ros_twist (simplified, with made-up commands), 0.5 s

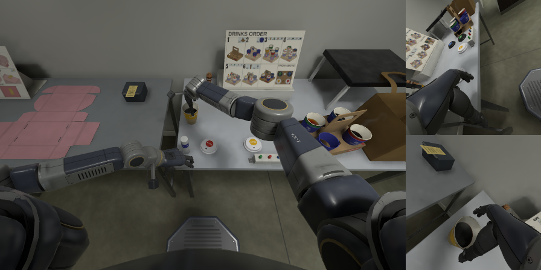R 689 68 127, 0 0 -100, 96 27 0, 96, tips 15 -12 123, 24 106 124, 6 107 125, -10 40 66, -21 39 60. L 353 104 83, -1 0 -100, -40 92 0, 96, tips 15 12 123, 23 -105 124, 6 -106 126, -10 -40 66, -22 -39 59. Base. Head 0 56. Camera 106 2 721, 56 0 -83, 0 -100 0

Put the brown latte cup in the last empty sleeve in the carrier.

right_twist: {linear: {x: -0.001, y: 0.001, z: -0.041}, angular: {x: 0.00, y: -0.01, z: 0.00}}
right_gripper: {position: 0.096}
right_thumb: {thumb_x: 0.000, thumb_y: 0.000, thumb_z: 0.000}
right_index: {index_x: 0.000, index_y: 0.000, index_z: 0.000}
right_middle: {middle_x: 0.000, middle_y: 0.000, middle_z: 0.000}
right_ring: {ring_x: 0.000, ring_y: 0.000, ring_z: 0.000}
right_little: {little_x: 0.000, little_y: 0.000, little_z: 0.000}
left_twist: {linear: {x: 0.000, y: 0.000, z: 0.000}, angular: {x: 0.00, y: 0.00, z: 0.00}}
left_gripper: {position: 0.096}
left_thumb: {thumb_x: 0.000, thumb_y: 0.000, thumb_z: 0.000}
left_index: {index_x: 0.000, index_y: 0.000, index_z: 0.000}
left_middle: {middle_x: 0.000, middle_y: 0.000, middle_z: 0.000}
left_ring: {ring_x: 0.000, ring_y: 0.000, ring_z: 0.000}
left_little: {little_x: 0.000, little_y: 0.000, little_z: 0.000}
cmd_vel: {linear: {x: 0.000, y: 0.000}, angular: {z: 0.000}}
head: {pan: 0.00, tilt: 0.00}
